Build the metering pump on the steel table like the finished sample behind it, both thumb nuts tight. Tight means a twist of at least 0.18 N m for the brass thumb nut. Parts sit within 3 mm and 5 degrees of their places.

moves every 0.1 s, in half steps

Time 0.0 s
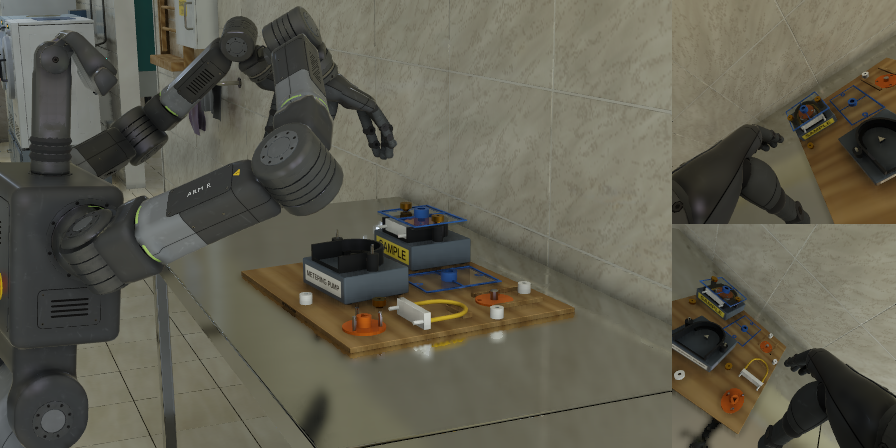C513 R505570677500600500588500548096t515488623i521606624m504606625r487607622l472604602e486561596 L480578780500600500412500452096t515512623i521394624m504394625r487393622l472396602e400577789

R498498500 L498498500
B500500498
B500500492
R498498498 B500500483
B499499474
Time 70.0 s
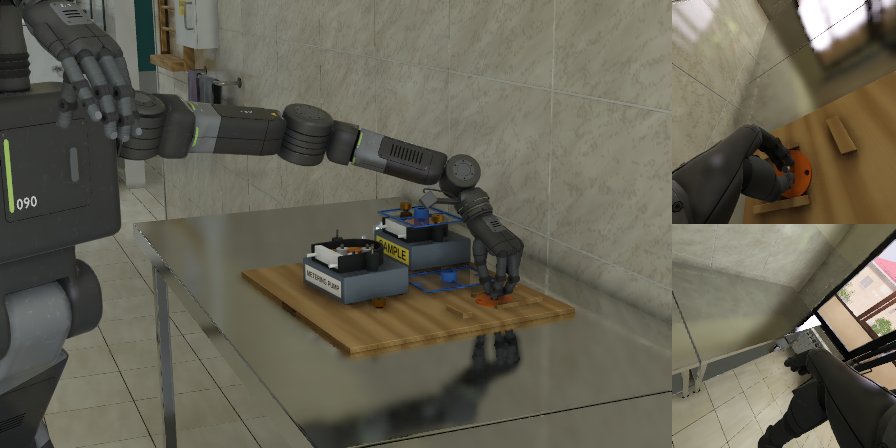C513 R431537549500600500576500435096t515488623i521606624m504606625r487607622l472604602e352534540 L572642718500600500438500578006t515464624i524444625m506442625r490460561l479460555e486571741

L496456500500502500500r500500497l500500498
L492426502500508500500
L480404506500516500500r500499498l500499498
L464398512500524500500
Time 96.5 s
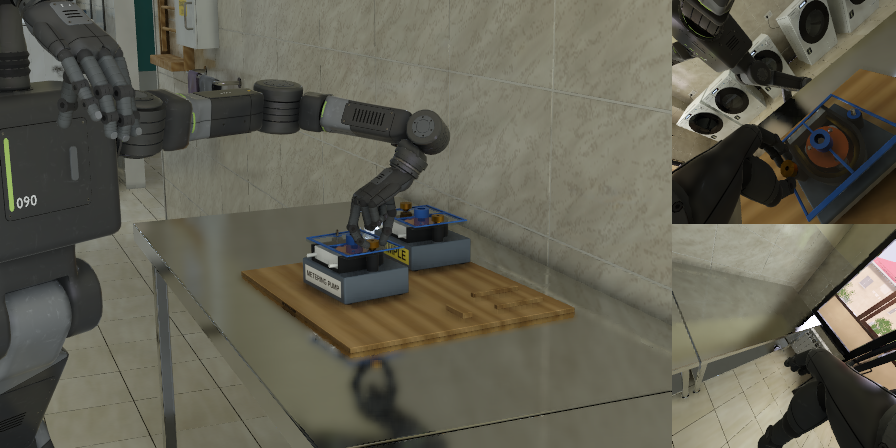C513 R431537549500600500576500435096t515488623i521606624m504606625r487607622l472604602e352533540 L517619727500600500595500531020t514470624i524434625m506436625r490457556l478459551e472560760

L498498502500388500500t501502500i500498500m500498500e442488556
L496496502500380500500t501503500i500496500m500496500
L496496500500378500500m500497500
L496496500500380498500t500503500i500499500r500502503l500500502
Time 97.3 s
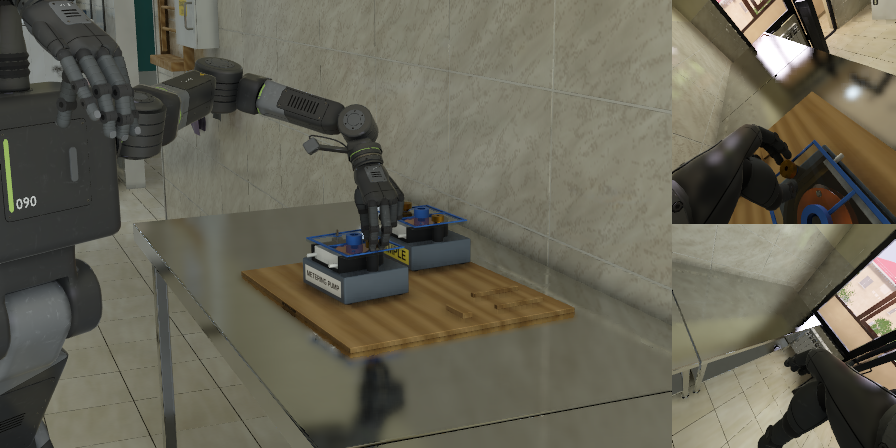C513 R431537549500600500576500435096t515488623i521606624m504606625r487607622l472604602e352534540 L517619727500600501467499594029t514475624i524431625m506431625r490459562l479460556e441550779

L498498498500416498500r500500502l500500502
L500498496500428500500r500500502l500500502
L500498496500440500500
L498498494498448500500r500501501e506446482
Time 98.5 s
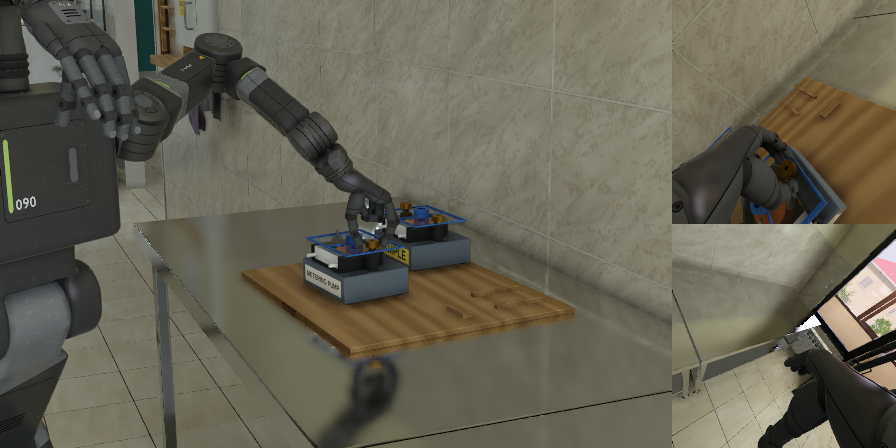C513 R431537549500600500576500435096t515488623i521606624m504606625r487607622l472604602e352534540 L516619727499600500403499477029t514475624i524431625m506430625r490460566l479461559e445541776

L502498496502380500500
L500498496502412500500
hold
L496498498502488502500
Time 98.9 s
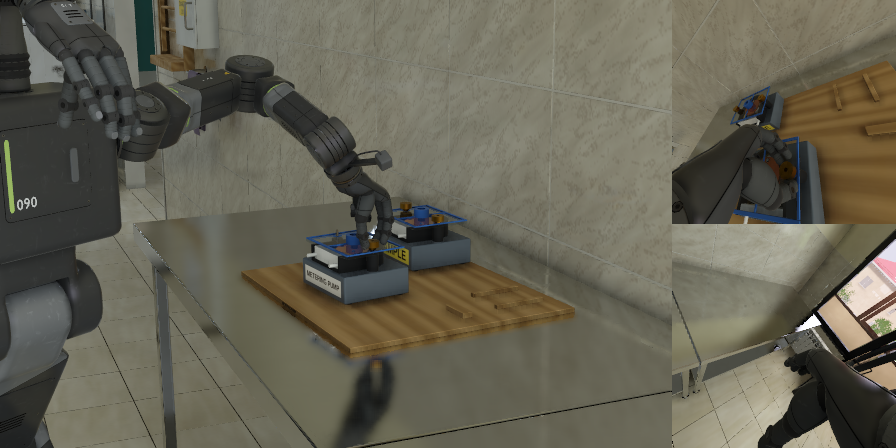C513 R432537549500600500576500435096t515488623i521606624m504606625r487607622l472604602e352534540 L517619727500600499440500420029t514475624i524431625m506430625r490460566l479461559e459550770

hold
hold
L498500500500502500500t501497500i500504500m500503500
L500500498500504500500t501496500i500505500m500504500
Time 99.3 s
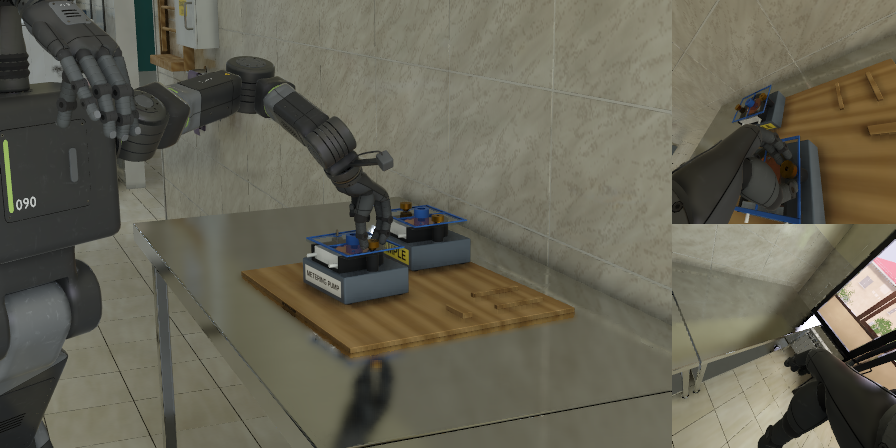C513 R431537549500600500576500435096t515488623i521606624m504606625r487607622l472604602e352534540 L516619727500600500441500419028t515475624i524432625m506431625r490460566l479461559e459551770

L498498498500510500500t500496500i500505500m500504500
L498498500500518500500t501500500i500501500m500499500
L496498500500534500500t501491498i499505499m500504499r500500499l500500499e470486518
L496498500500564500500t502480493i498511496m500509496r500500497l500500497
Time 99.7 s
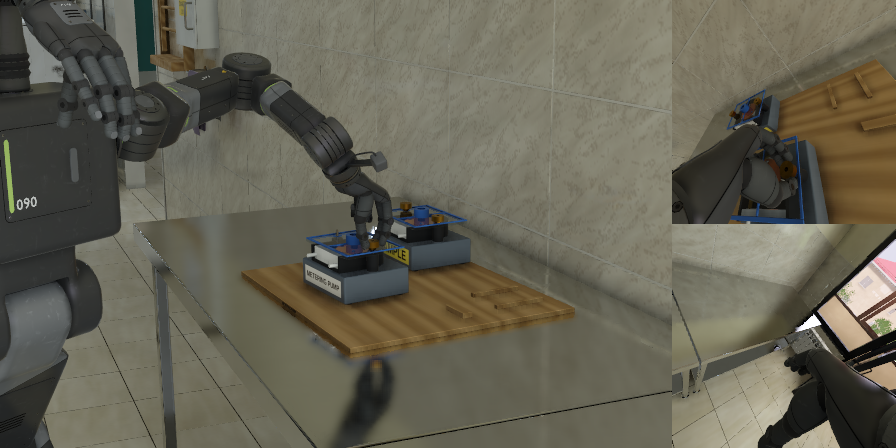C513 R431537549500600500576500435096t515488623i521606624m504606625r487607622l472604602e352533540 L516619727499600500431500428021t516471624i524435625m506434625r490460565l479461559e456549772

L496498498498592500500t501481494i498510497m500509497l501500497
L496498500500606500500t501484495i499510497r500500497
L498496500500606500500t500483494i499511497m500508497r500500497l501499498
L498496500500594500500t501481493i498512496m500510496l500500498
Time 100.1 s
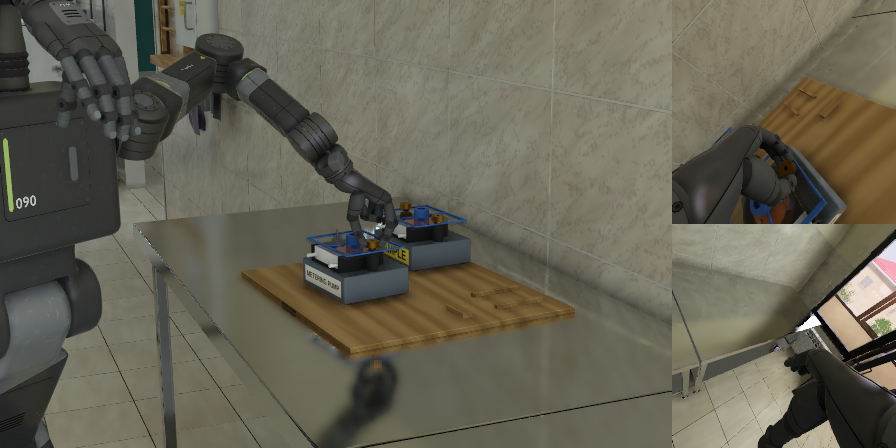C513 R431537549500600500576500435096t515488623i521606624m504606625r487607622l472604602e352533540 L516619727499600501403499478017t516468623i524436625m506436624r490460562l479460556e442539776

L498498500498582500500r500500497l500500498e468460498
L498498500498572500500r500500497l500500498
L498496500498560500500t500484495i498511497m500509497l500499498e504450478
L498496498500548498500t500485495r500499498l500499498
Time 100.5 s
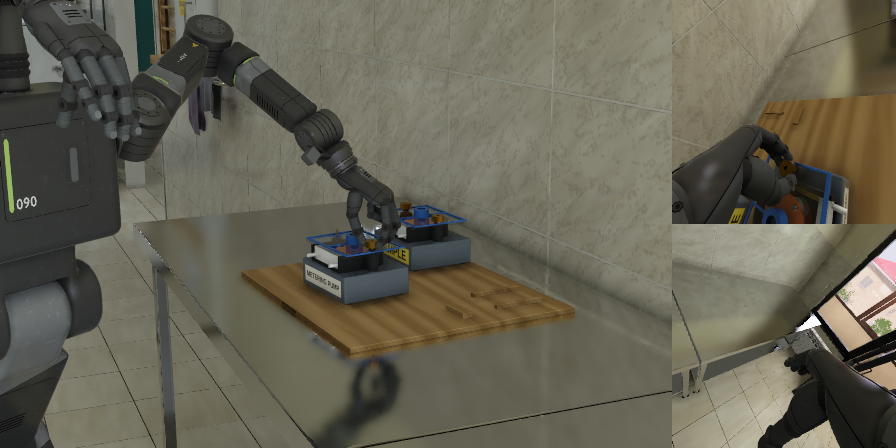C513 R431537549500600500576500435096t515488623i521606624m504606625r487607622l472604602e352534540 L516619727499600500407499537016t516467623i524436625m506436624r491460558l479460553e439530775

L500496500500542498500t500486495i498510497m500508497
L500496500500542500500t500487496i498509497l500499499e496530514
L500498500500548500500t500488497m500506498r499499499l500499499
L500498500500562500500t500490497i499507498m500505498
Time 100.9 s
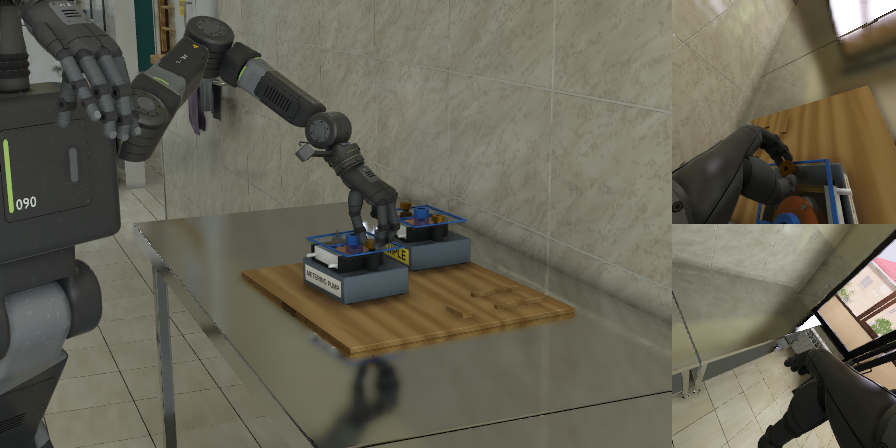C513 R431537549500600500576500435096t515488623i521606624m504606625r487607622l472604602e352533540 L516619727500600501422499562017t516468624i524436625m506436624r490459557l478458551e438534776

L500498500500574500500t500489497i499508498m500506498r499499499
L500498500500584500500r500498499
L500498498500596500500t499490497
L500498498500606500500i499507498m500505498
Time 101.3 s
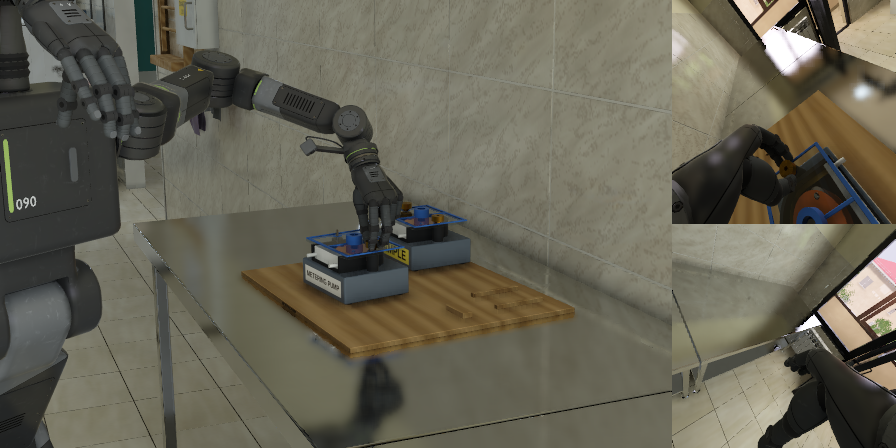C513 R431537549500600500576500435096t515488623i521606624m504606625r487607622l472604602e352534540 L516619728500600500459500591017t516468624i524436625m506435625r490458556l478458551e443550778

L500498498502610500500t499493498i499506498m500504499
L500498498502608500500t499495498i499505498m500503499
L500498498502608500500t499493498m500504499
L500498498500610500500t500491497i499506498
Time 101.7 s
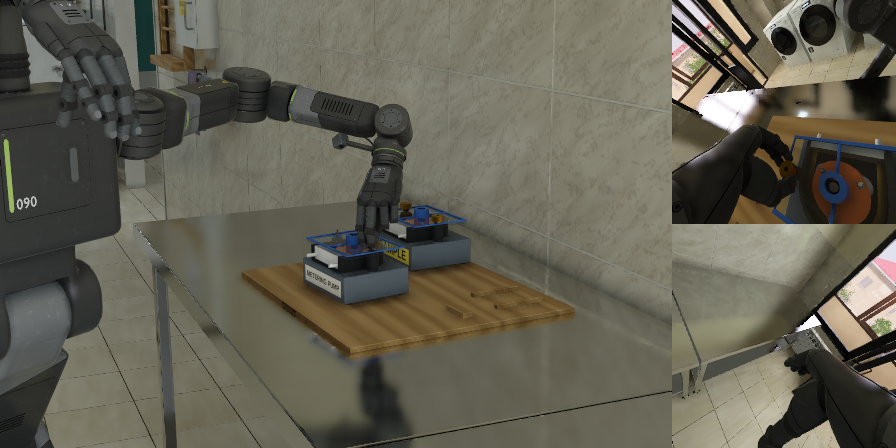C513 R431537549500600500576500435096t515488623i521606624m504606625r487607622l472604602e352534540 L517619727500600500532500595018t515469624i524436625m506435625r490457556l478458551e459556771

L498498498500610500500t500487496i498508498m500506498
L498498496502608500500t500485496m500507498
L498496496502608500500i498509497m500508497
L498496496502588500500i499508498
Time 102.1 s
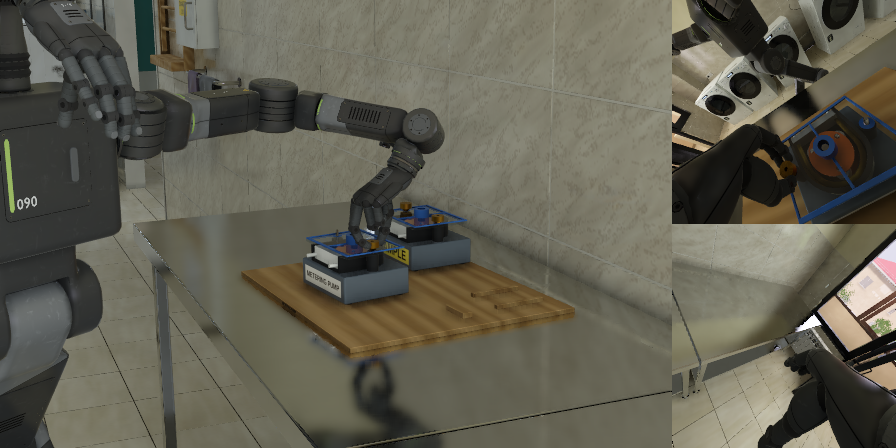C513 R431537549500600500576500435096t515488623i521606624m504606625r487607622l472604602e352534540 L517619727501600499592500539017t516469624i524437625m506437625r490457556l478458551e472560761

L498498498502546500500t500487496m500506498
Lt500489496i499506498m500505498
Lt499491497i499505498m500504498
Lt499496499i499503499m500501499
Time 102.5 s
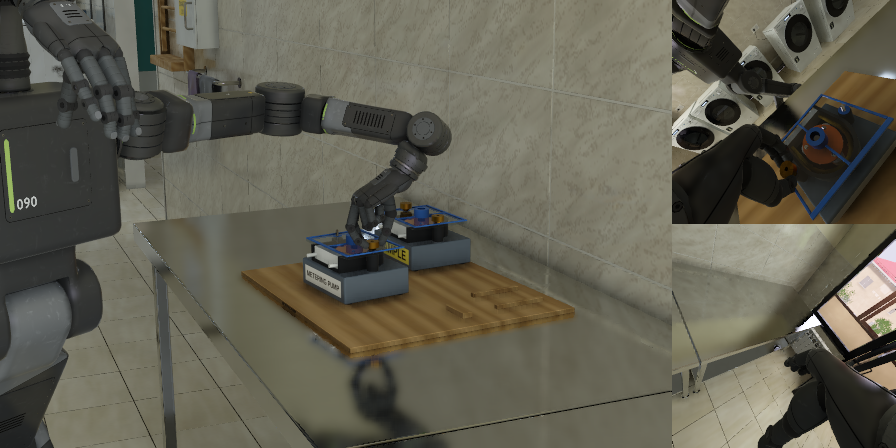C513 R431537549500600500576500435096t515488623i521606624m504606625r487607622l472604602e352534540 L517619727500600500598500519017t516469624i524437625m506437625r490457556l478458551e474561759

Lt499497500i499502500
L498496498500486500500t500499500i500501500m500501500
L498496498500466500500t500500499i501500500m500500501
L498498500500432500500t500501499i500499499m500499500
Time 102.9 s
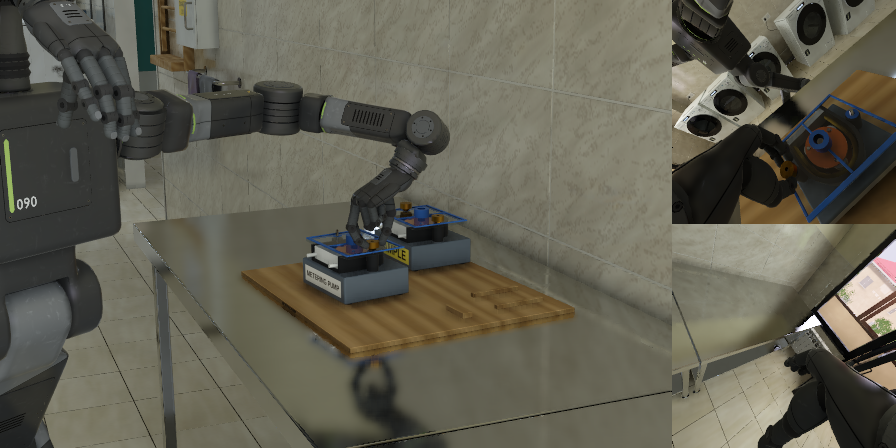C513 R431537549500600500576500435096t515488623i521606624m504606625r487607622l472604602e352534540 L517619727500600500596500529020t515471624i525436625m506436625r490457556l478458551e473561760

L498498500500402498500t500501500i500498500m500498500
L498498502500384498500t501502500i499498500m500497500
L496496502500380500500t501503500i500497500m500497500e426476558
L496496502500378500500i500497500
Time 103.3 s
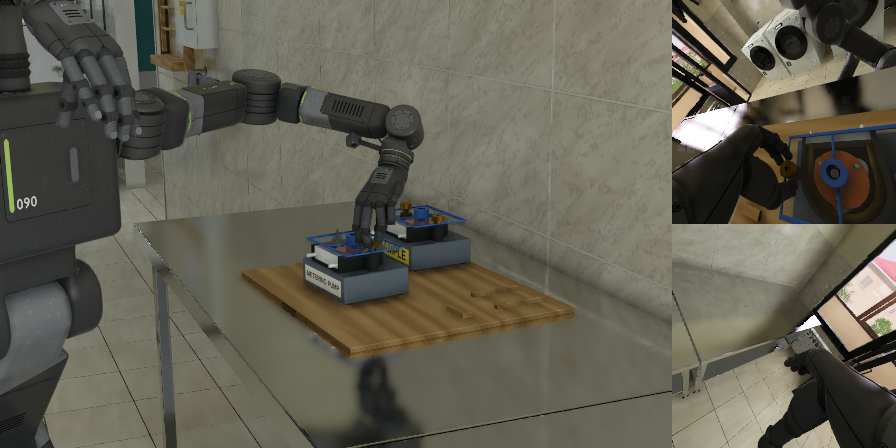C513 R431537549500600500576500435096t515488623i521606624m504606625r487607622l472604602e352534540 L517619727500600501542499591026t516474624i524433625m506433625r490457556l478458551e462556769

L496498500498378500500t500501500r500500501l500500501
L496498500500378498500t499501500m500499500r500502504l501502503
L496498500500382498500i499499500r500501503l501502505
L496496498500394498500m500499500r500502506l500501503
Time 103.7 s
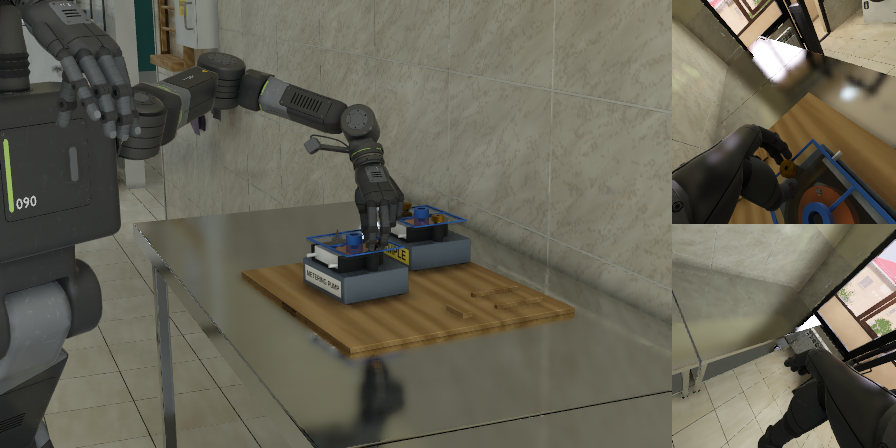C513 R431537549500600500576500435096t515488623i521606624m504606625r487607622l472604602e352534540 L516619728499600501462499592029t515475624i524431625m506431625r490458559l479460555e444549778

L496498498500408498500l500500502
L498498498500420498500r500500504l500500502
L498498496498436498500r500500502
L500496496498452500500r500500502l500500502e506436476
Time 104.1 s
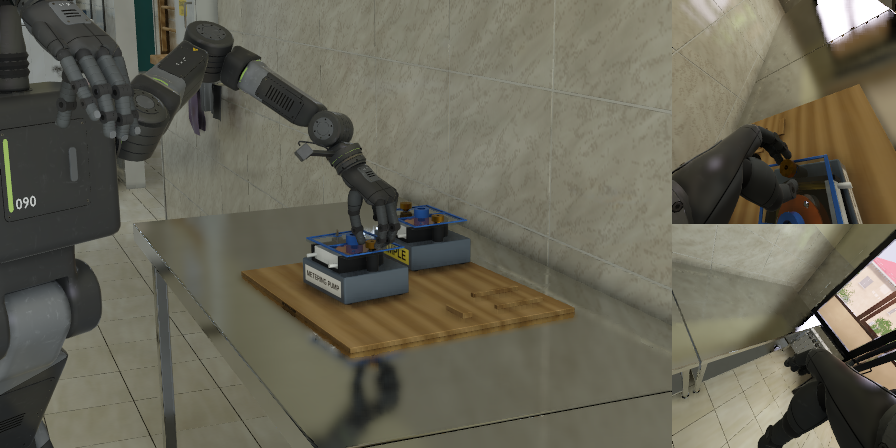C513 R431537549500600500576500435096t515488623i521606624m504606625r487607622l472604602e352534540 L516619728500600501422499562029t515475624i524431625m506431625r490459564l478460557e439535776

L500498496500460500500r500500502l500500502
L498498496500462500500r500500502e520442466
L496498496500464500500
L498498496498462500500l501501501
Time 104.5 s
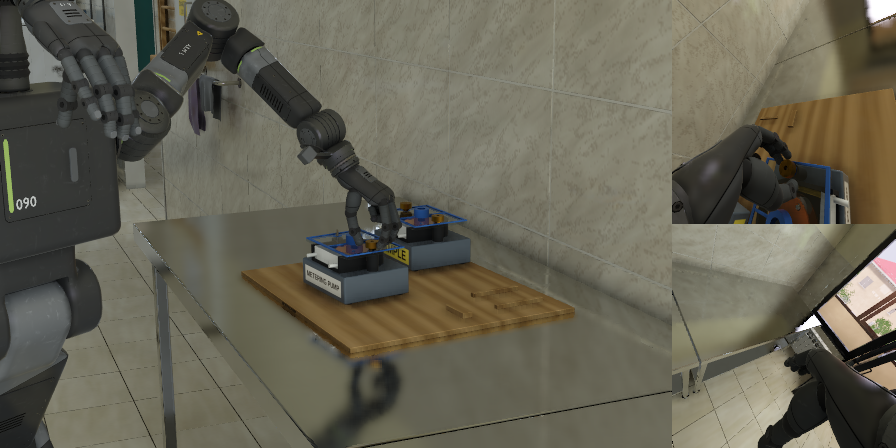C513 R431537549500600500576500435096t515488623i521606624m504606625r487607622l472604602e352533540 L516619727499600501408499540029t515475624i524431625m506431625r490459566l478460559e442524770

L498498498500450500500
L500498498500434500500
L502496498500422498500
L502496498500408498500
